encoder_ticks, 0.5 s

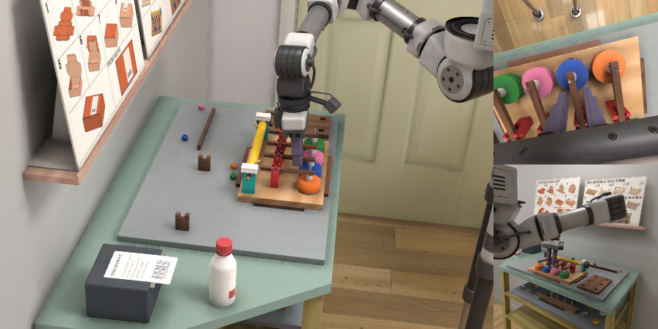R joints 36 107 -92 125 -70 81 77, 560 175 74, -12 -3 -99, -17 98 0, 24. Torso joints 615. Base. Camera 226 1707 953, 24 -83 -50, -95 -31 4
2454,3264,1000,3473,1251,2964,2922,24,615,0,0,2048

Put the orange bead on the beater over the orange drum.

2458,3286,1041,3439,1291,2998,2892,24,615,0,0,2048
